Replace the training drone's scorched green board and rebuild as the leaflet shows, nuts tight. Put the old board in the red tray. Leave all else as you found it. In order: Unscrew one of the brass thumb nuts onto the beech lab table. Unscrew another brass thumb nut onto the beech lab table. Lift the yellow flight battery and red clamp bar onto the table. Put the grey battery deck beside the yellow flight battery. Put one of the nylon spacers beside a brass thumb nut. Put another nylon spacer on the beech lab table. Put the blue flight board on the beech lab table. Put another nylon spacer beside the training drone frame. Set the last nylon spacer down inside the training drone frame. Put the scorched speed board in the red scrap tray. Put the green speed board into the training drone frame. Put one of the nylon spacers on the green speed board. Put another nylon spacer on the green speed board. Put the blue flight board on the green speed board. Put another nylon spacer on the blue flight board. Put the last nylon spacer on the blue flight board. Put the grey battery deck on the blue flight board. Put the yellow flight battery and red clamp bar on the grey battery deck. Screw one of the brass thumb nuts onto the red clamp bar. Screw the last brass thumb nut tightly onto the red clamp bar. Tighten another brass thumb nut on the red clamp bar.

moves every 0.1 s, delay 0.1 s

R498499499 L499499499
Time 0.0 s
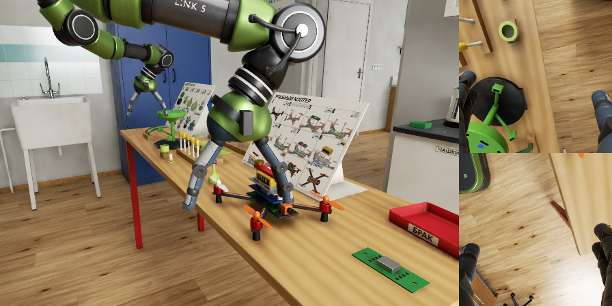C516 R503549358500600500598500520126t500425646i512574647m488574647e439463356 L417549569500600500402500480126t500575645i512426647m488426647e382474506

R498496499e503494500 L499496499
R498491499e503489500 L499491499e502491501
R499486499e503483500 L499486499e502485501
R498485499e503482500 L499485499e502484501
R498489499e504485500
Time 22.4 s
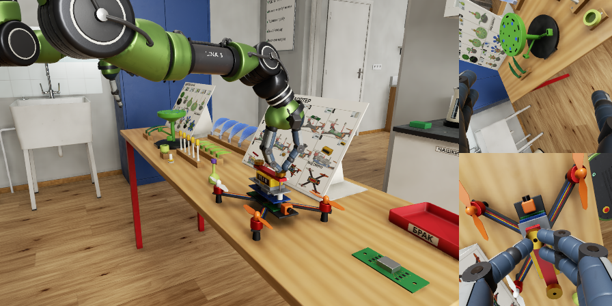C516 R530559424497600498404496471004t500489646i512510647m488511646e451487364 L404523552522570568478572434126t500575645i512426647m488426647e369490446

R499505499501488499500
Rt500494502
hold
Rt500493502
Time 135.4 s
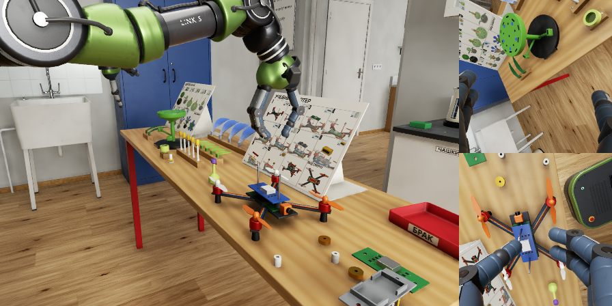C516 R524535412498600499405497469031t500476645i512523647m488524647e441490355 L404523552522570568478572434126t500575645i512426647m488426647e369490446

R500538556502492499500
R499549540502494499500
R499552526
R499546514501497499500
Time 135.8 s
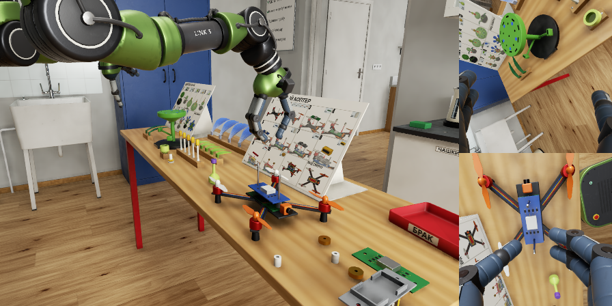C516 R524543431499600499408499460031t500476645i512523647m488524647e447488363 L404523552522570568478572434126t500575645i512426647m488426647e369490446

R499536506
R499523501
hold
hold
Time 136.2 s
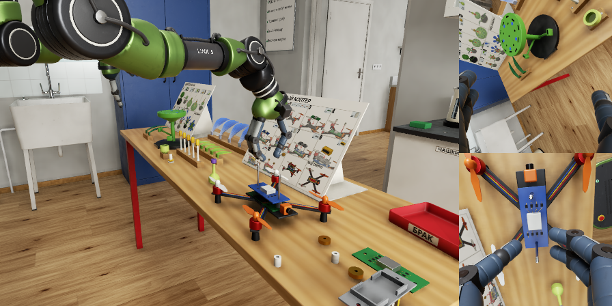C516 R524556435500600500409500458031t500476645i512523647m488524647e449487365 L404523552522570568478572434126t500575645i512426647m488426647e369490446

hold
hold
hold
R500506499
R500515499501501500500
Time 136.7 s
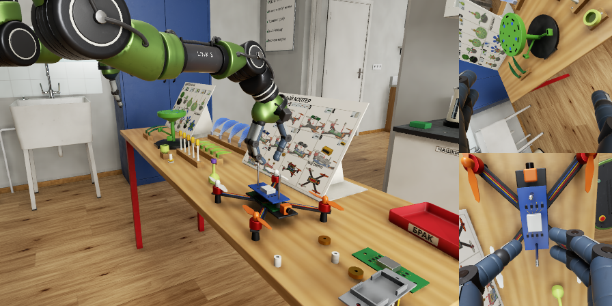C516 R524557435500600500409500458031t500476645i512523647m488524647e449487365 L404523552522570568478572434126t500575645i512426647m488426647e369490446

R500527499
R499536499
R499540499
R499539499
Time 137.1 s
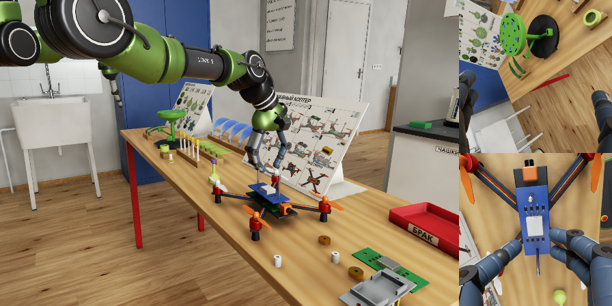C516 R524563435500600500409500458031t500476645i512523647m488524647e450487366 L404523552522570568478572434126t500575645i512426647m488426647e369490446

R499532498
R499524499
R499515498
hold
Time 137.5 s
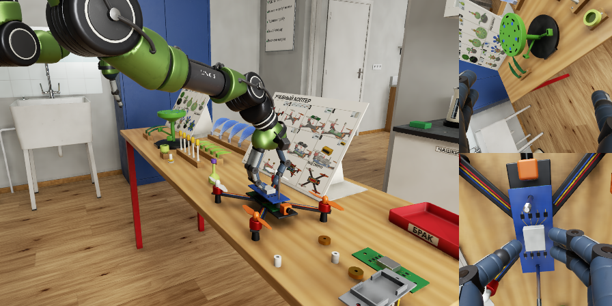C516 R524574435500600500409500458031t500476645i512523647m488524647e452486369 L404523552522570568478572434126t500575645i512426647m488426647e369490446

hold
R500500499
hold
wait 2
Rt500504500i500496500m500496500
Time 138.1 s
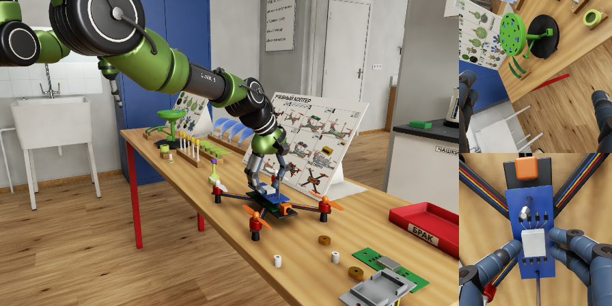C516 R524576435500600501409500458031t500476645i512523647m488524647e453486369 L404523552522570568478572434126t500575645i512426647m488426647e369490446

Rt500505500i500495500m500495500
Rt500505500i500495500m500495500
Rt500501500i500498500m500498500
Rt500503499i500498499m500498499
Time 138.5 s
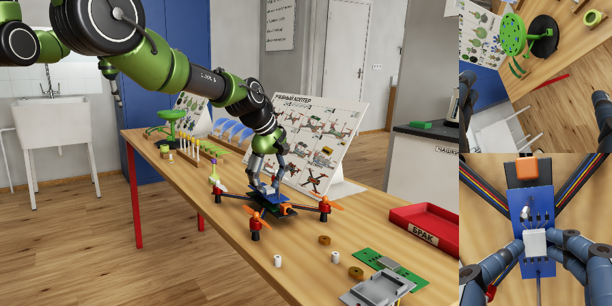C516 R524576435500600501409500458024t500479646i512520647m488520647e453486369 L404523552522570568478572434126t500575645i512426647m488426647e369490446

Rt500506497i500495498m500496498
Rt500508497m500495498
Ri500494499
Ri500494498
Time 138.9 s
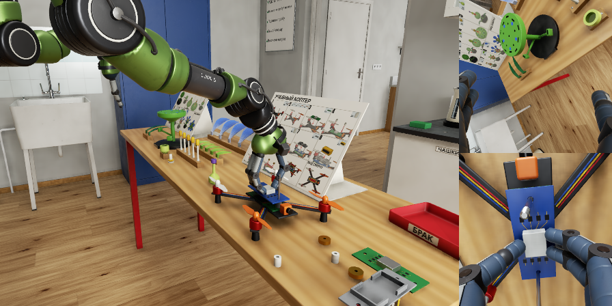C516 R524576435500600501409500458022t500480645i512519647m488519646e453486369 L404523552522570568478572434126t500575645i512426647m488426647e369490446

hold
R500498499m500495499
R500492499
R500483499
R499472499
R499464499
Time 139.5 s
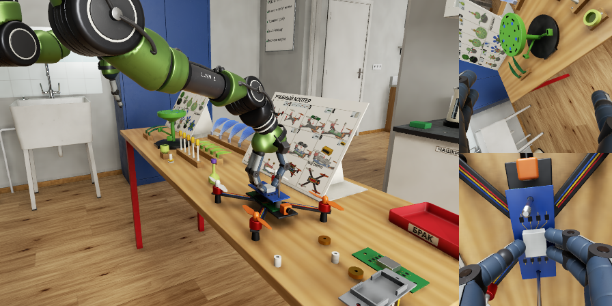C516 R524573435500600501409500458022t500480645i512519646m488519646e452486368 L404523552522570568478572434126t500575645i512426647m488426647e369490446

R499458499
R499456499
R499456499
R500459497
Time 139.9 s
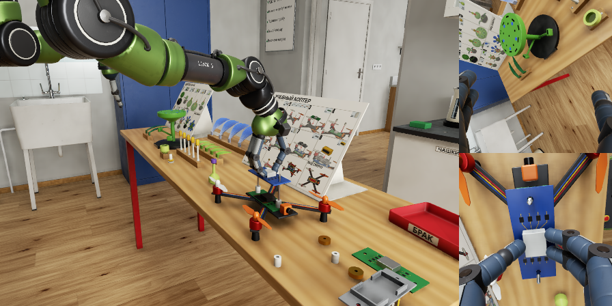C516 R524563435500600501409500458022t500480645i512519646m488519646e450487366 L404523552522570568478572434126t500575645i512426647m488426647e369490446

R503466486500503500500
R506475472500507500500
R510489454499511500500
R513500441499515500500
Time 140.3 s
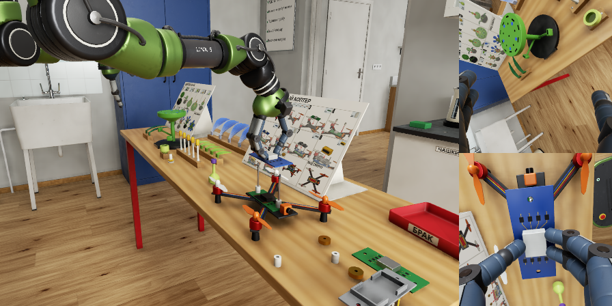C516 R525552432500600501408501460022t500480645i512519646m488519646e447488363 L404523552522570568478572434126t500575645i512426647m488426647e369490446

R515511433500517500500
R516518430500518500500
R515525430500517500500
R515529431500517500500
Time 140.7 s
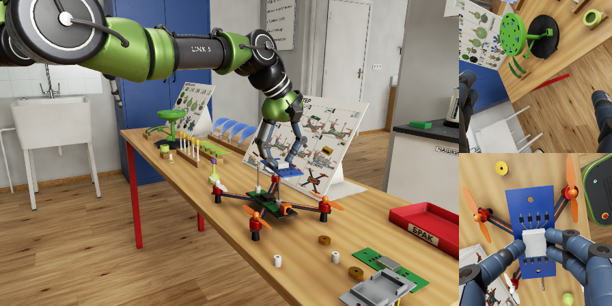C516 R529553414500600501403500476022t500480645i512519646m488519646e443489357 L404523552522570568478572434126t500575645i512426647m488426647e369490446

R514534433499517500500
R514537434499517500500
R514542437499516500500
R513545441500514499500
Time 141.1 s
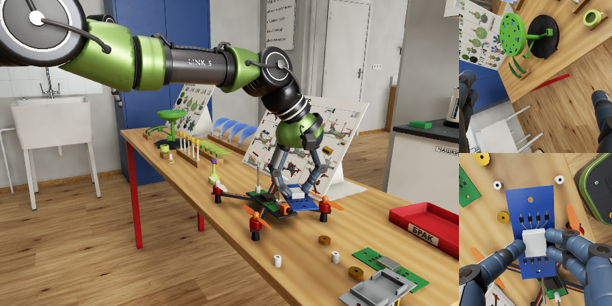C516 R533563394499600501400500493022t500480645i512519646m488519646e441490353 L404523552522570568478572434126t500575645i512426647m488426647e369490446

R511548450500512499500
R508548460500510499500
R505543473
R502535485
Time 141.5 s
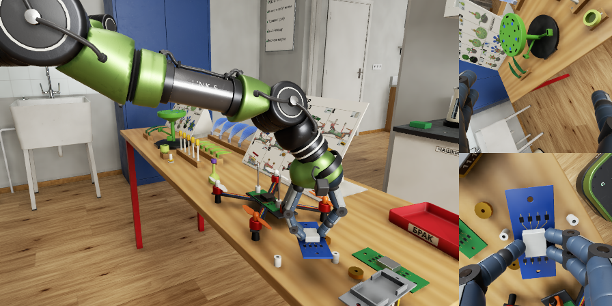C516 R537577377500600501400500507022t500480645i512519646m488519646e444490353 L404523552522570568478572434126t500575645i512426647m488426647e369490446

R500526493
R499520497
hold
R499506499
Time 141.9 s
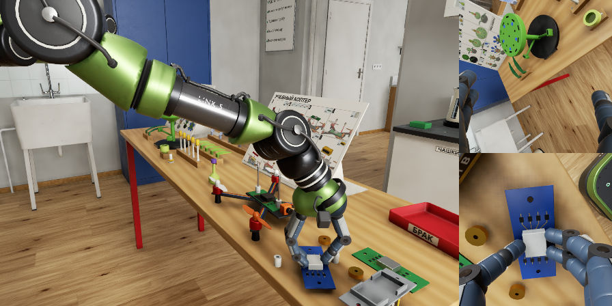C516 R538587374500600501401500510022t500480645i512519646m488519646e448489354 L404523552522570568478572434126t500575645i512426647m488426647e369490446

hold
hold
hold
Rt500505499i500496499m500496499
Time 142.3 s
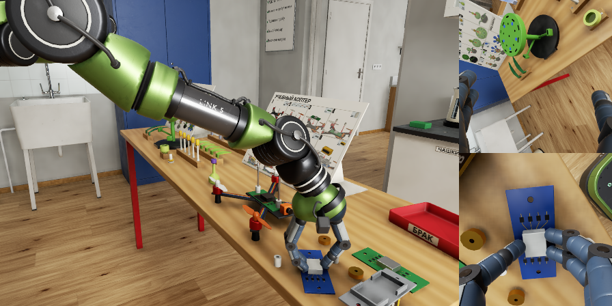C516 R538589374500600501401500510022t500480645i512519646m488519646e449489354 L404523552522570568478572434126t500575645i512426647m488426647e369490446

Rt500502500i500499500m500499500
Rt500499500i500501500m500501500
Rt500498500i500502500m500502500
Rt500497500i500503500m500504500
Ri500503500
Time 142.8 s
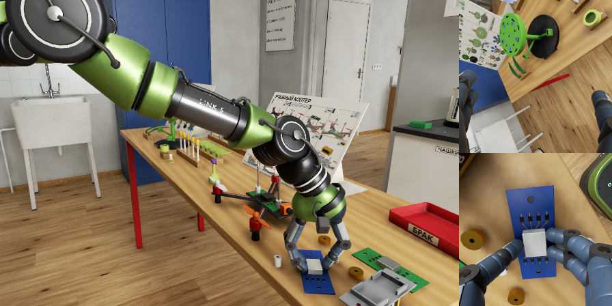C516 R538589374500600501401500510026t500478645i512520646m488521647e449489354 L404523552522570568478572434126t500575645i512426647m488426647e369490446

Ri500503500m500503500
Rt500499500
Rt500499500
R500498499t500499500i500501500
R500496499t500499500
R500491499t500499500
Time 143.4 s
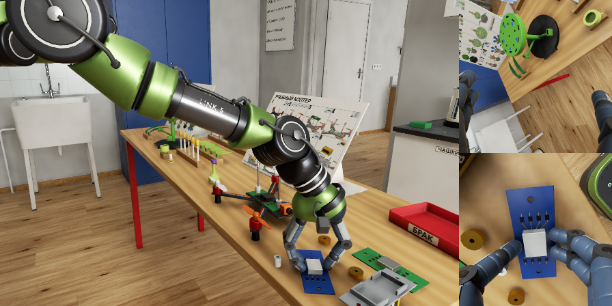C516 R538588374500600501401500510032t500475645i512524647m488524647e449489354 L404523552522570568478572434126t500575645i512426647m488426647e369490446

R499484501
R498477507500498500500
R496472516500495501500
R494467530500491501500
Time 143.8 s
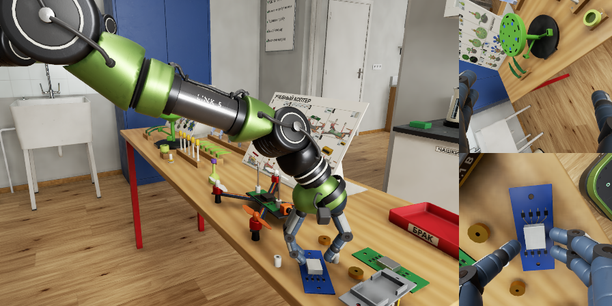C516 R538584375500600501400500509032t500475645i512524647m488524647e447489353 L404523552522570568478572434126t500575645i512426647m488426647e369490446

R492465542500488502500
R491465552500485502500
R491465558500483502500
R490467561500482502500
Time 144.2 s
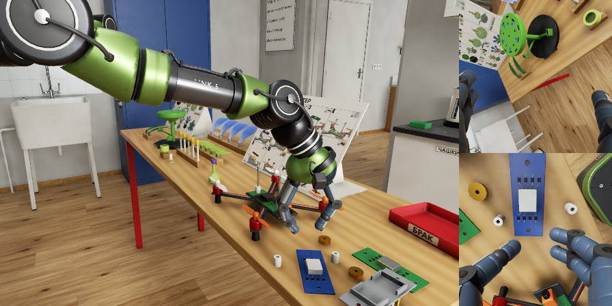C516 R536574387499600500400499497032t500475645i512524647m488524647e444489354 L404523552522570568478572434126t500575645i512426647m488426647e369490446

R489468562500481502500
R489469562500481503500
R489471562500481503500
R491473557500483503500
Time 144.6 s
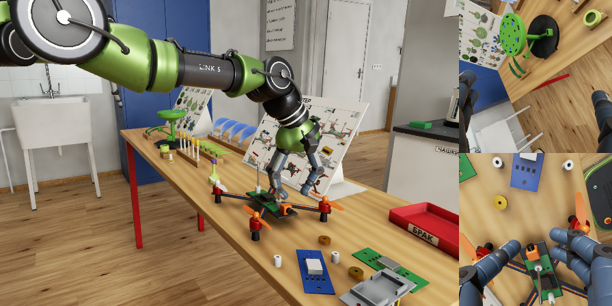C516 R533564405497600499403497478033t500475645i512524647m488524647e446489357 L404523552522570568478572434126t500575645i512426647m488426647e369490446

R491478550500485502500
R493482539500488502500
R494487528500491501500
R496492517
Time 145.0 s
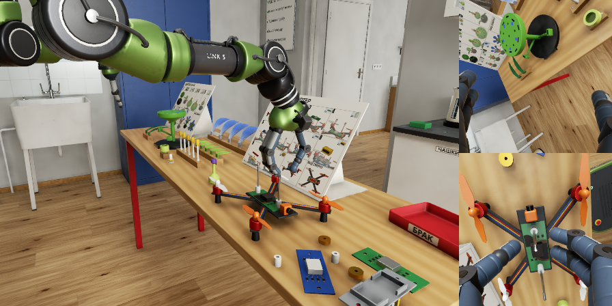C516 R531557422495600497408494462033t500475645i512524647m488524647e450488363 L404523552522570568478572434126t500575645i512426647m488426647e369490446

hold
hold
hold
hold
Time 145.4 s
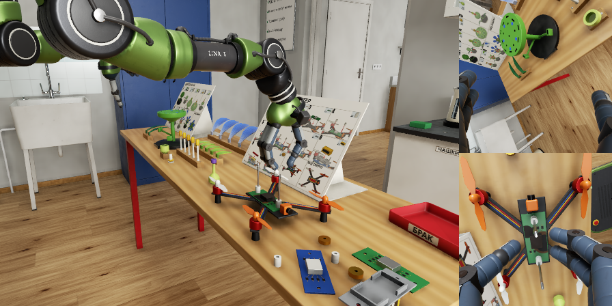C516 R530557424495600497409494460033t500475645i512524647m488524647e451487364 L404523552522570568478572434126t500575645i512426647m488426647e369490446

R500505499t500503500i500497500m500497500
R500513499501499500500t500503499m500497499
R499523499t500503500m500497500
R499532499t500502500i500498500m500498500
R499540499i500499500m500499500
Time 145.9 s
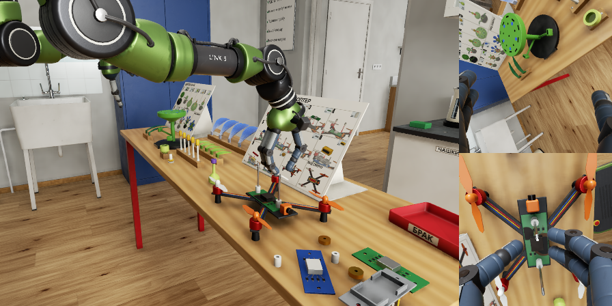C516 R530561424494600498409494459027t500478645i512522647m488521646e451487364 L404523552522570568478572434126t500575645i512426647m488426647e369490446

R499544498
R499542498
R499537499
R499528499
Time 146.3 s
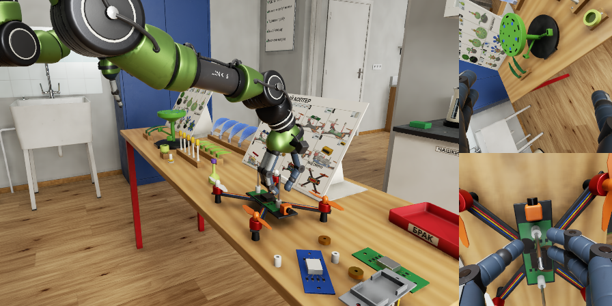C516 R530575424494600498409494459025t500478645i512521646m488521646e455486367 L404523552522570568478572434126t500575645i512426647m488426647e369490446

R499520499t500499500
R500512499
R499506499
hold
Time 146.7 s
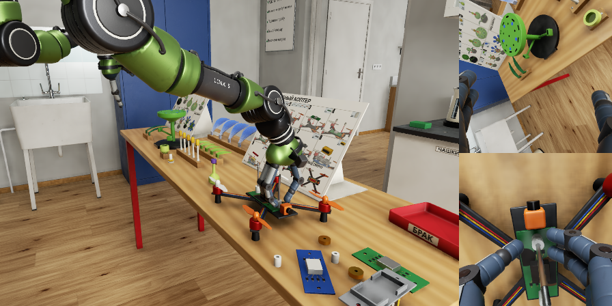C516 R530580424494600498409494459026t500478645i512521647m488521646e457485368 L404523552522570568478572434126t500575645i512426647m488426647e369490446

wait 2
Rt500508500i500492500m500492500
Rt500501500i500499500m500499500
Rt500504499i500496499m500497499
Rt500505500i500495500m500496500
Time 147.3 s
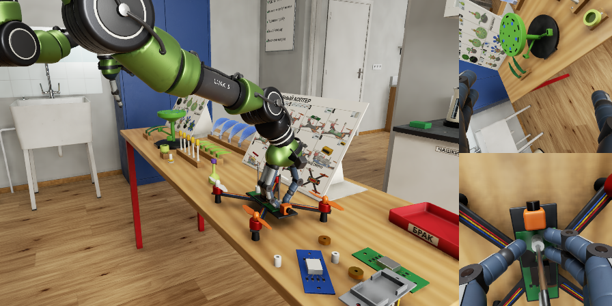C516 R530580424495600498409494459018t500482645i512517647m488517646e457485368 L404523552522570568478572434126t500575645i512426647m488426647e369490446

Rt500504500i500496500m500496500
Rt500503501i500496501m500497501
Rt500504500i500496500m500496500
Rt500503499i500498499m500498499
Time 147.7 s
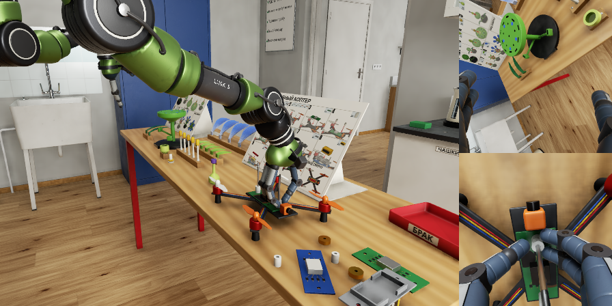C516 R530580424495600498409494459012t500485645i512513647m488514646e457485368 L404523552522570568478572434126t500575645i512426647m488426647e369490446

Rt500502500i500498500m500497500
Rt500502499i500498499
Rt500505498i500495499m500496499
hold
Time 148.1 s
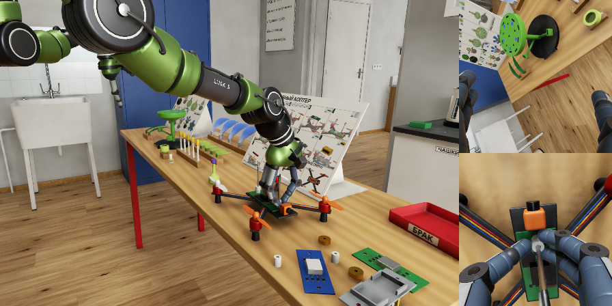C516 R530580424495600498409494459006t500488645i512511646m488511647e457485368 L404523552522570568478572434126t500575645i512426647m488426647e369490446

hold
hold
Rt500504499
hold
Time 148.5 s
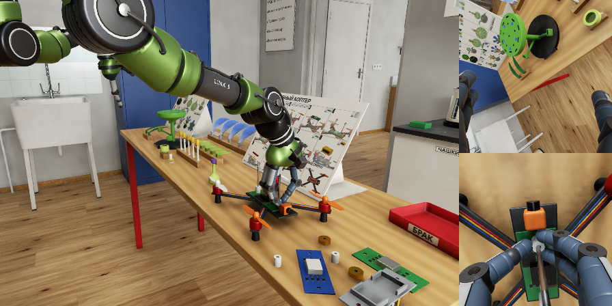C516 R530580424495600498409494459004t500489644i512509646m488510646e457485368 L404523552522570568478572434126t500575645i512426647m488426647e369490446

hold
Rt500505499i500496499m500497499
Rt500505498
Rm500496499
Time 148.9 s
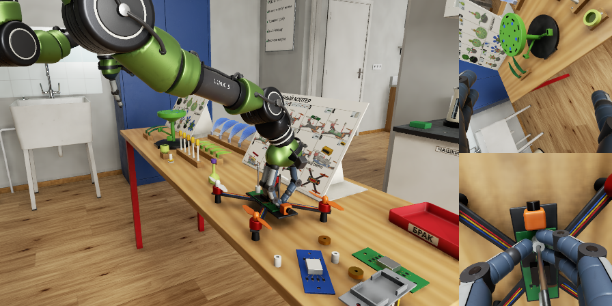C516 R530580424495600498409494459003t500489645i512509646m488510646e457485368 L404523552522570568478572434126t500575645i512426647m488426647e369490446

R500495499t500504498m500497499
R499488499t500503499i500497499m500498499
R500477499i500498499
R499467499
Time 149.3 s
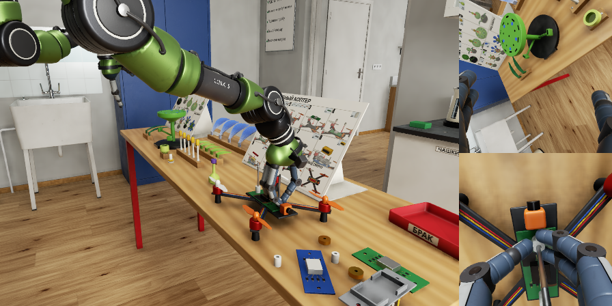C516 R530579424495600498409494459003t500489645i512509646m488510646e457485368 L404523552522570568478572434126t500575645i512426647m488426647e369490446

R499460499t500503499
R499457499
R499456499
R500455499t500504499i500497499
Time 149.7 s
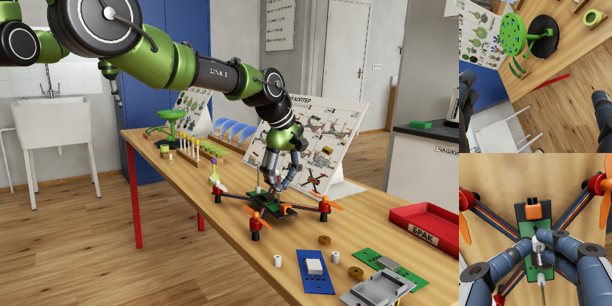C516 R530569424495600498409495459004t500489645i512509646m488510646e453487365 L404523552522570568478572434126t500575645i512426647m488426647e369490446

R500459499
R500466499
R501479495500501501500
R504496486500502501500t500502499i500498499m500499500
